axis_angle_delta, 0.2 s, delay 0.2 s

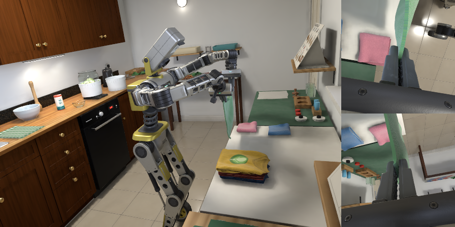R 461 -57 1102, 1 68 -74, -100 2 0, 5. L 467 152 1104, -1 -20 -98, -100 2 0, 3. Base. Camera 742 -1388 1501, -39 87 -31, 92 37 -14

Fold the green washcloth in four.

right position: -0.2 0.0 -1.4; rotation: 0.14 0.00 -0.99 1.3; gripper: 0.7
left position: 0.2 0.1 -1.3; rotation: -0.01 0.00 -1.00 1.1; gripper: 0.0
base: 0.0 0.0 0.0
